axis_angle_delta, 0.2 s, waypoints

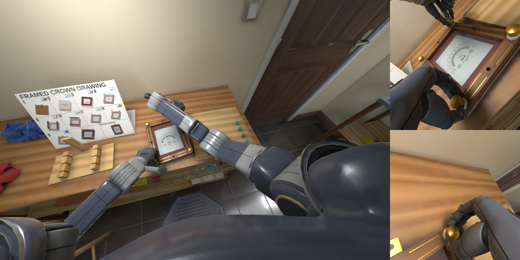R 616 -19 856, 0 0 -100, 69 -72 0, 19, tips 16 30 124, 24 64 126, 6 65 125, -10 42 57, -22 41 52. L 349 126 854, 0 -1 -100, -97 23 0, 20, tips 15 -31 125, 24 -65 125, 6 -67 125, -10 -40 66, -21 -39 59. Base. Head -13 57. Camera 102 -14 1466, 52 -12 -84, -22 -97 0

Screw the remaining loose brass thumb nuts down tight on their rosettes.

right position: -0.1 0.0 0.1; rotation: -0.01 -0.02 1.00 23.5; gripper: 2.4; thumb: 0.0 -0.3 0.0; index: 0.0 0.3 0.0; middle: 0.0 0.3 0.0; ring: 0.0 0.0 0.0; little: 0.0 -0.1 0.0
left position: 0.0 0.1 0.0; rotation: 0.02 0.00 -1.00 23.5; gripper: 0.3; thumb: 0.1 -1.1 -0.4; index: -0.1 0.7 -0.2; middle: 0.0 0.5 -0.2; ring: 0.0 0.0 -0.3; little: 0.1 0.0 -0.3
base: 0.0 0.1 0.0
head: 0.1 0.0
